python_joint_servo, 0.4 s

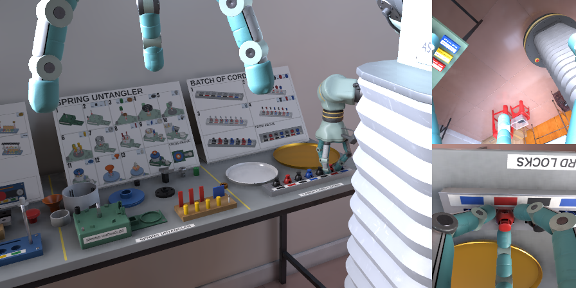R joints -43 20 51 112 81 -113 16, 45 -532 32, 0 0 -100, 98 -22 0, 25, tips 0 -20 147, 18 11 147, -18 10 147. L joints 122 37 -109 80 -105 118 -90, 538 261 496, 0 0 -100, 0 -100 0, 142, tips 0 82 147, 71 -41 147, -71 -41 147. Torso joints 471. Base. Camera 536 581 553, -12 -93 -34, -99 15 -5
right.servo_j([-0.758, 0.342, 0.898, 1.963, 1.409, -1.970, 0.278])
right.gripper.move(0.025)
right.move_thumb(0.000, -0.020, 0.147)
right.move_index(0.018, 0.011, 0.147)
right.move_middle(-0.018, 0.010, 0.147)
left.servo_j([2.136, 0.649, -1.906, 1.390, -1.836, 2.062, -1.578])
left.gripper.move(0.142)
left.move_thumb(0.000, 0.082, 0.147)
left.move_index(0.071, -0.041, 0.147)
left.move_middle(-0.071, -0.041, 0.147)
torso.move(0.471)
base.move(0.000, 0.000, 0.000)

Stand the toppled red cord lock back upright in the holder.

right.servo_j([-0.818, 0.387, 0.930, 2.049, 1.520, -2.038, 0.393])
right.gripper.move(0.026)
right.move_middle(-0.018, 0.011, 0.147)
left.servo_j([2.136, 0.649, -1.906, 1.391, -1.836, 2.062, -1.578])
